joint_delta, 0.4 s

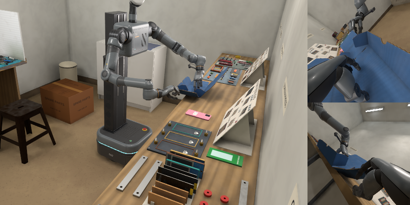R joints 2 31 4 95 114 -50 -86, 590 -228 854, 58 55 -60, 33 51 79, 7, tips 18 28 122, 25 60 122, 6 44 71, -13 40 63. L joints 48 34 -50 86 68 -55 -35, 641 26 840, 21 3 -98, -21 98 -2, 43, tips 18 -6 124, 27 -88 124, 6 -44 73, -13 -41 65. Torso joints 630. Base. Camera 1229 -1763 1574, -43 80 -43, 86 50 7

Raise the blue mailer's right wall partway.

R590561449475507434587538t499480502i503536502m500500504r500500504 L499493493480498504491501t499501500i500499500m500500499r500500500 B500500500
